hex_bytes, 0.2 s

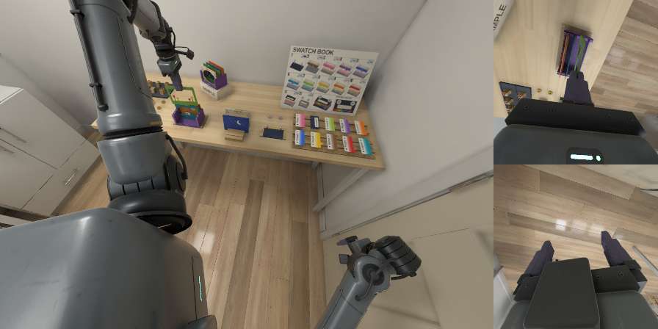R 360 662 32, 0 100 0, 25 0 -97, 94. L -304 436 690, 0 100 0, -10 0 -99, 1. Base. Head 75 57. Camera 1462, 0 84 54, 100 0 0

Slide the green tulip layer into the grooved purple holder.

8008008008008008000007C180F92C8028008AEFFF800800800800800
